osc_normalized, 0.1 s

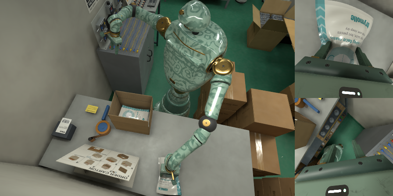R 376 -403 355, 27 0 -96, 0 -100 0, 50. L 585 466 29, 23 22 -95, 71 -70 1, 78. Base. Camera 696 420 1148, -29 -39 -87, -79 62 -2

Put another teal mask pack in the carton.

[0.000, 0.000, 0.000, 0.000, 0.000, 0.000, 0.09, 0.002, 0.000, 0.015, 0.001, -0.004, 0.000, -0.23, 0.000, 0.000, 0.000]
